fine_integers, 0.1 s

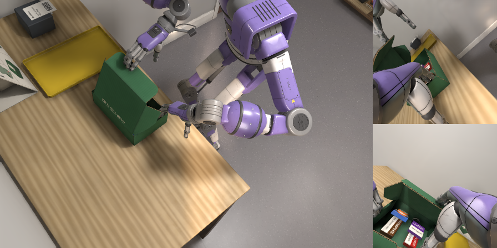R 424 52 219, 33 9 -94, 90 26 34, 96, tips 15 -13 123, 21 107 124, 4 108 125, -12 106 122. L 384 252 87, 22 5 -97, -28 96 -1, 96, tips 15 12 123, 21 -106 124, 4 -106 125, -13 -107 121. Base. Camera 758 765 1201, -32 -39 -87, -88 45 13
42360,5217,21938,17472,23172,4064,9600,1519,-1266,12280,2116,10652,12392,447,10798,12528,-1220,10644,12174,38409,25159,8686,-4168,28865,287,9600,1476,1217,12258,2096,-10624,12359,406,-10645,12517,-1267,-10676,12148,0,0,0

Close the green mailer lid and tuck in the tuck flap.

42697,5284,19626,16807,22277,5557,9600,1525,-1264,12281,2108,10542,12370,449,10612,12568,-1217,10659,12170,38386,25248,8473,-4198,28930,450,9588,1481,1214,12260,2168,-10534,12373,388,-10606,12514,-1260,-10664,12125,-8,4,3
